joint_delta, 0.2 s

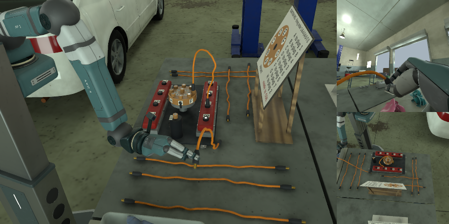R joints 102 69 93 -76 39, -55 -699 1130, 20 -89 -42, -61 -45 65, 3, tips 15 34 124, 16 58 125, 7 45 63. Torso joints 890. Base. Camera -604 -921 1660, 74 39 -55, 42 -91 -7

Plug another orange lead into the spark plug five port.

R500500500500501497t507532485i506470485m500500500
